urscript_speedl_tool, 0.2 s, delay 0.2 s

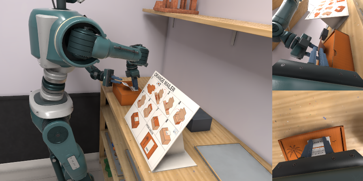R 35 501 1329, 22 97 7, 32 0 -95, 33. L -66 473 1330, 82 -3 -58, -7 99 -15, 10. Base. Camera 1408, 3 37 93, 100 -8 0

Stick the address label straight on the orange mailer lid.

speedl(in_tool([0.000, 0.000, 0.000, 0.00, 0.00, 0.00]), a=5) # right
rq_move(177) # right
speedl(in_tool([0.095, 0.019, -0.051, 0.00, 0.00, 0.00]), a=5) # left
rq_move(223) # left
set_base([0.000, 0.000, 0.00])
